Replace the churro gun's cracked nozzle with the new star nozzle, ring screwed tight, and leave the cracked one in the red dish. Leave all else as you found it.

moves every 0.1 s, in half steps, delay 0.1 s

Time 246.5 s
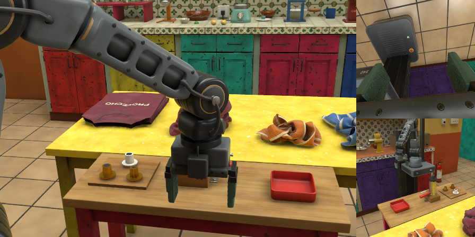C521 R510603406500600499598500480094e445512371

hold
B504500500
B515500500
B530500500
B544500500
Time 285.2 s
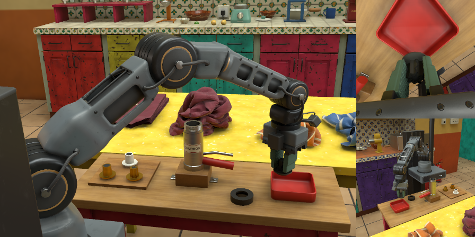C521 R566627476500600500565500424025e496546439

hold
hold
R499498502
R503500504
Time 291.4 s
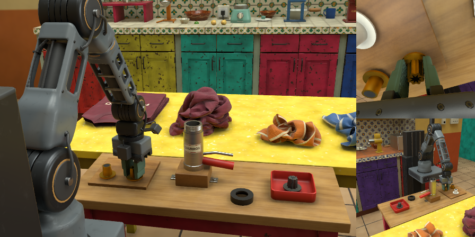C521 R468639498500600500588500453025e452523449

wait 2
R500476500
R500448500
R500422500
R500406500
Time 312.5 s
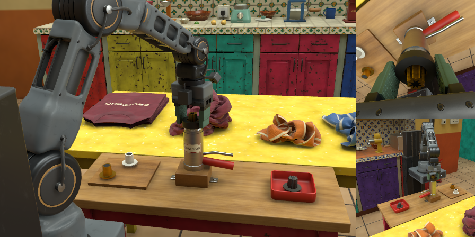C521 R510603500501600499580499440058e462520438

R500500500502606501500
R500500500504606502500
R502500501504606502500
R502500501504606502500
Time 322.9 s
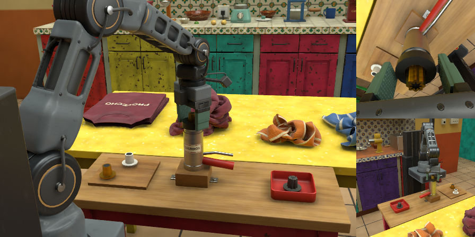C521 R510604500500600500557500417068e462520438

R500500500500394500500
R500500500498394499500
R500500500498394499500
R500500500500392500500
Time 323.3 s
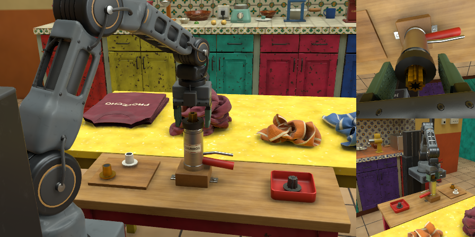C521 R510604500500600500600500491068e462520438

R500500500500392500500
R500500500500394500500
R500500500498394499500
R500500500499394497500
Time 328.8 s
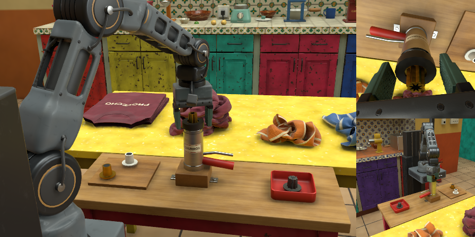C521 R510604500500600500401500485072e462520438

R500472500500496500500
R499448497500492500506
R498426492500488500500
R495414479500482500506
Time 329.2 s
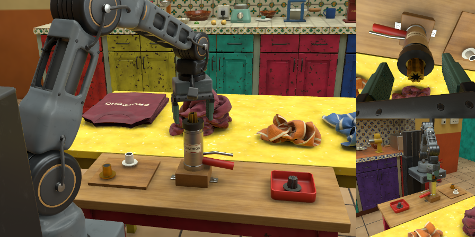C521 R510598500500600500402500482081e461519437

R491422454500474500500
R485440432500470500505
R482456417498468499500
R483470418498470499500
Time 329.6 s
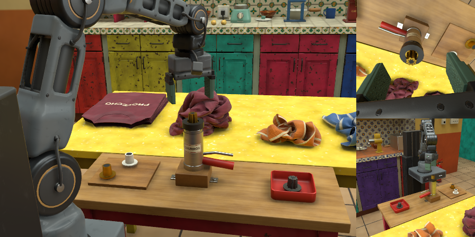C521 R508582490500600501406500465092e454514427

R485480432499476502500
R489488453499484502500
R495496479
R500500496498498499500
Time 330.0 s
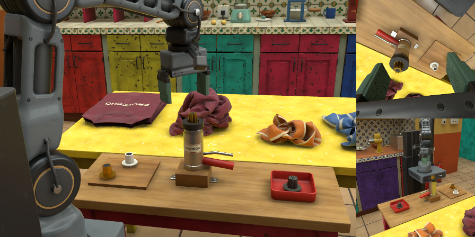C521 R505577476500600501414500449092e447511416

hold
R500500500
hold
hold
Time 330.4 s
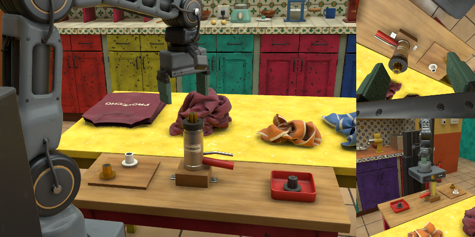C521 R505577475500600500415500448092e446511416

hold
hold
hold
hold
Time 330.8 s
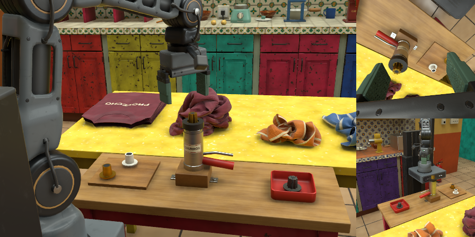C521 R505577475500600500415500448092e446511416

hold
hold
hold
hold
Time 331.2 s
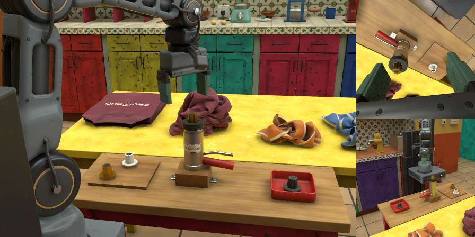C521 R505577475500600500415500448092e446511416

done
